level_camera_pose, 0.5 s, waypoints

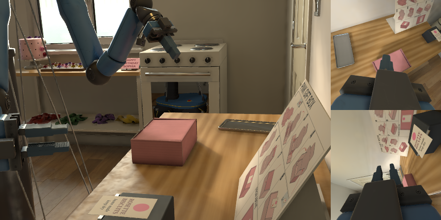R -202 224 699, 98 3 20, -3 100 1, 23. L 24 136 1241, 46 70 -54, -76 0 -65, 0. Base. Camera 435, -1 25 97, 100 4 0
R449556425598503520497600501023 L506534560546570446424500435000 B500500500

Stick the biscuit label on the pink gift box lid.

R452587424 L506563560
